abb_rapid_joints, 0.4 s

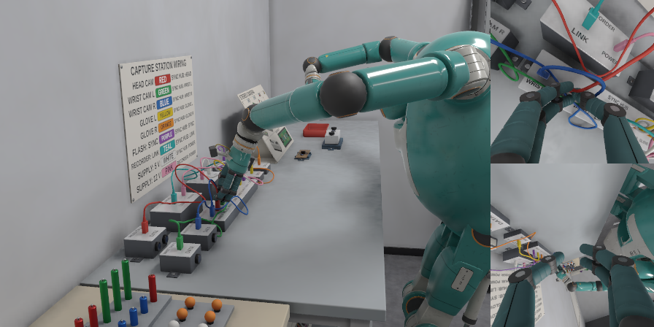R joints 67 91 -64 92 -33 77 16, 414 -309 1004, -12 74 -67, -97 7 25, 23, tips 0 -21 145, 12 19 147, -12 19 147. L joints 79 62 -77 91 -116 57 -5, 606 256 871, 45 -2 -89, 44 -87 24, 0, tips 0 8 145, 12 -6 144, -12 -3 145. Torso joints 474. Base. Camera 229 1506 1275, 23 -94 -24, -97 -23 -3
T_ROB_R: MoveAbsJ [67.2,91.0,-64.5,91.7,-33.3,76.8,15.9], vmax, fine, tool0;
T_ROB_R: g_MoveTo 22.7;
T_ROB_R: Set_thumb [0.0,-20.6,145.5];
T_ROB_R: Set_index [11.5,19.3,146.8];
T_ROB_R: Set_middle [-11.5,19.2,146.7];
T_ROB_L: MoveAbsJ [78.6,61.9,-77.2,91.2,-115.6,57.4,-5.0], vmax, fine, tool0;
T_ROB_L: g_MoveTo 0.0;
T_ROB_L: Set_thumb [0.0,8.0,144.5];
T_ROB_L: Set_index [11.5,-6.0,144.2];
T_ROB_L: Set_middle [-11.5,-3.2,145.1];
Set_torso [473.9];
Set_base [0.0,0.0,0.0];

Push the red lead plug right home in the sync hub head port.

T_ROB_R: MoveAbsJ [67.3,91.1,-64.4,91.8,-33.3,76.8,16.0], vmax, fine, tool0;
T_ROB_R: g_MoveTo 22.6;
T_ROB_R: Set_thumb [0.0,-19.9,144.8];
T_ROB_R: Set_index [11.5,19.1,146.8];
T_ROB_R: Set_middle [-11.5,19.5,146.8];
T_ROB_L: MoveAbsJ [79.0,62.4,-77.0,91.6,-114.3,58.2,-5.7], vmax, fine, tool0;
T_ROB_L: g_MoveTo 19.6;
T_ROB_L: Set_thumb [0.0,18.2,145.5];
T_ROB_L: Set_index [11.5,-20.6,147.7];
T_ROB_L: Set_middle [-11.5,-15.9,147.0];
